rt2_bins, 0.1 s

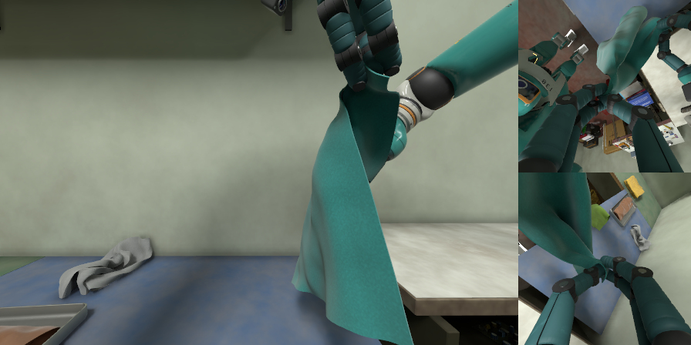R 506 -111 1080, -5 74 -67, 62 55 56, 0, tips 0 -6 146, 12 2 146, -12 4 148. L 358 -94 1195, -10 -20 -97, 75 -66 6, 0, tips 0 0 144, 12 -4 147, -12 2 145. Base. Head 0 3. Camera 200 0 1113, 100 0 -5, 0 -100 0

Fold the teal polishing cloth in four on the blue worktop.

0 132 126 130 118 123 134 255 128 128 128 128 128 128 128 128 128 127 125 125 129 128 135 255 128 128 128 128 128 128 128 128 128 128 128 128 128 128
